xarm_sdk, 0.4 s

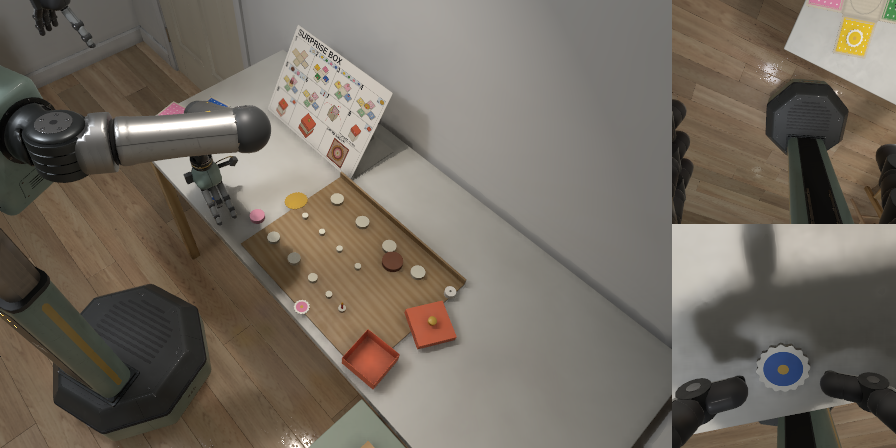R 387 -244 22, 0 -1 -100, -51 -86 1, 45, tips 0 -32 129, 23 102 129, 0 30 131, -23 103 129. L 449 183 396, 0 0 -100, 0 -100 0, 126, tips 0 76 145, 23 -74 147, 0 -74 147, -23 -74 147. Base. Camera -297 -1006 1252, 51 26 -82, 47 -88 1
right.set_servo_cartesian([386.8, -243.9, 22.3, 179.6, -0.1, -30.4])
right.set_gripper_position(302)
right.move_thumb(0.0, -32.0, 128.7)
right.move_index(23.0, 102.2, 129.0)
right.move_middle(0.0, 30.5, 130.8)
right.move_ring(-23.0, 102.5, 129.3)
left.set_servo_cartesian([448.9, 183.0, 396.1, -180.0, 0.2, 0.0])
left.set_gripper_position(850)
left.move_thumb(0.0, 75.7, 144.9)
left.move_index(23.0, -74.1, 146.5)
left.move_middle(0.0, -74.1, 146.5)
left.move_ring(-23.0, -74.1, 146.5)
base.move(0.0, 0.0, 0.0)

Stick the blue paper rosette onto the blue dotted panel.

right.set_servo_cartesian([384.8, -243.5, 3.7, 180.0, -0.3, -30.4])
right.set_gripper_position(300)
right.move_thumb(0.0, -31.5, 128.9)
right.move_index(23.0, 102.2, 128.9)
right.move_middle(0.0, 30.6, 130.9)
right.move_ring(-23.0, 102.9, 129.4)
left.set_servo_cartesian([449.1, 183.0, 396.0, -180.0, 0.2, 0.0])
base.move(0.0, 0.1, 0.0)
